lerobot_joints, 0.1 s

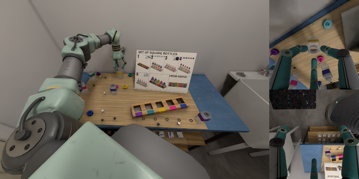R joints -7 112 22 118 -101 113 87, 335 -419 278, 0 0 -100, 0 100 0, 142, tips 0 -82 147, 71 41 147, -71 41 147. L joints 100 49 -110 51 -108 102 -90, 577 506 128, 0 0 -100, 53 -85 0, 42, tips 0 29 146, 25 -14 146, -25 -15 146. Torso joints 345. Base. Head 32 47. Camera 92 43 559, 57 37 -73, 54 -84 0
{"right_j1.pos": -6.6, "right_j2.pos": 112.0, "right_j3.pos": 22.1, "right_j4.pos": 117.6, "right_j5.pos": -100.7, "right_j6.pos": 112.6, "right_j7.pos": 87.0, "right_grip.pos": 100, "right_thumb_x.pos": 0.0, "right_thumb_y.pos": -81.8, "right_thumb_z.pos": 146.7, "right_index_x.pos": 70.7, "right_index_y.pos": 40.8, "right_index_z.pos": 146.7, "right_middle_x.pos": -70.7, "right_middle_y.pos": 40.8, "right_middle_z.pos": 146.7, "left_j1.pos": 100.4, "left_j2.pos": 49.5, "left_j3.pos": -110.5, "left_j4.pos": 50.8, "left_j5.pos": -108.3, "left_j6.pos": 102.0, "left_j7.pos": -90.4, "left_grip.pos": 29, "left_thumb_x.pos": 0.0, "left_thumb_y.pos": 28.9, "left_thumb_z.pos": 146.4, "left_index_x.pos": 25.0, "left_index_y.pos": -14.4, "left_index_z.pos": 146.4, "left_middle_x.pos": -25.0, "left_middle_y.pos": -14.6, "left_middle_z.pos": 146.4, "t1.pos": 344.6, "forward.pos": 0.0, "left.pos": 0.0, "turn_left.pos": 0.0, "pan.pos": 32.4, "tilt.pos": 47.0}

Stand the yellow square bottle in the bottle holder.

{"right_j1.pos": -6.6, "right_j2.pos": 112.0, "right_j3.pos": 22.1, "right_j4.pos": 117.6, "right_j5.pos": -100.7, "right_j6.pos": 112.6, "right_j7.pos": 87.0, "right_grip.pos": 100, "right_thumb_x.pos": 0.0, "right_thumb_y.pos": -81.8, "right_thumb_z.pos": 146.7, "right_index_x.pos": 70.7, "right_index_y.pos": 40.8, "right_index_z.pos": 146.8, "right_middle_x.pos": -70.7, "right_middle_y.pos": 40.8, "right_middle_z.pos": 146.8, "left_j1.pos": 98.5, "left_j2.pos": 49.7, "left_j3.pos": -109.8, "left_j4.pos": 51.0, "left_j5.pos": -107.9, "left_j6.pos": 100.0, "left_j7.pos": -89.4, "left_grip.pos": 30, "left_thumb_x.pos": 0.0, "left_thumb_y.pos": 29.3, "left_thumb_z.pos": 146.1, "left_index_x.pos": 25.4, "left_index_y.pos": -14.5, "left_index_z.pos": 146.4, "left_middle_x.pos": -25.0, "left_middle_y.pos": -14.6, "left_middle_z.pos": 146.4, "t1.pos": 344.6, "forward.pos": 0.1, "left.pos": -0.1, "turn_left.pos": 0.0, "pan.pos": 32.4, "tilt.pos": 47.0}
